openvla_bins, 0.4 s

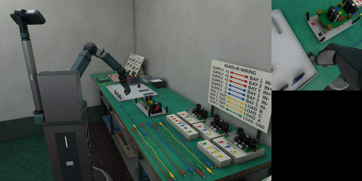R -96 29 1878, -25 56 79, 60 73 -32, 0, tips 52 57 111, 20 43 118, 6 35 74. Base. Camera 1527, -3 -94 -33

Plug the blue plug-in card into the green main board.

94 124 153 115 179 172 0 128 128 128 128 128 128 128 128 128 128 128 128
